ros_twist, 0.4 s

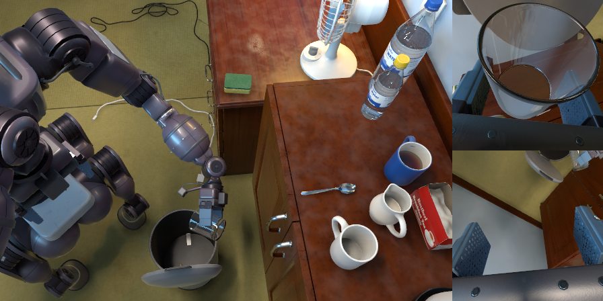R 458 32 1105, 0 0 -100, 0 100 0, 94. L 557 270 550, 58 -76 -28, 10 41 -91, 75. Camera 817 31 1656, -31 37 -88, 77 64 0

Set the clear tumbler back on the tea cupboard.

right_twist: {linear: {x: 0.000, y: 0.000, z: 0.000}, angular: {x: 0.00, y: 0.00, z: 0.00}}
right_gripper: {position: 0.094}
left_twist: {linear: {x: 0.015, y: 0.105, z: 0.207}, angular: {x: -0.31, y: 0.92, z: 0.40}}
left_gripper: {position: 0.065}
